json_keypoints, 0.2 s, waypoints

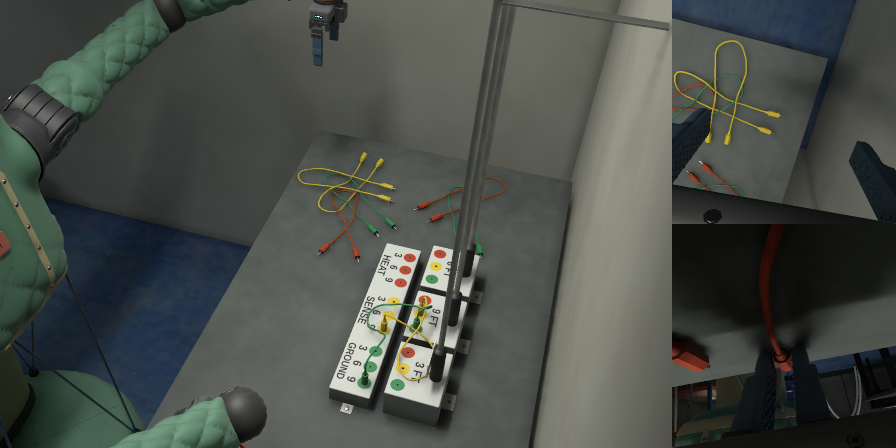R 536 -189 16, -71 -4 -70, 5 -100 0, 14. L 539 719 302, 0 0 -100, 0 100 0, 110. Base. Camera 1032 -835 1249, -21 71 -68, 95 30 1
{"right": {"points": [621.3, -184.5, 100.2, 535.4, -172.0, 15.6, 537.2, -205.9, 15.6]}, "left": {"points": [539.3, 719.4, 422.4, 539.1, 784.3, 302.4, 539.1, 654.3, 302.5]}, "base": [0.0, 0.0, 0.000]}

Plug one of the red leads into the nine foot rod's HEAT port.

{"right": {"points": [621.1, -185.3, 99.9, 536.2, -179.3, 14.8, 537.2, -199.7, 14.8]}, "left": {"points": [539.3, 719.5, 422.6, 539.3, 784.5, 302.7, 539.3, 654.5, 302.6]}, "base": [0.0, 0.0, -0.001]}
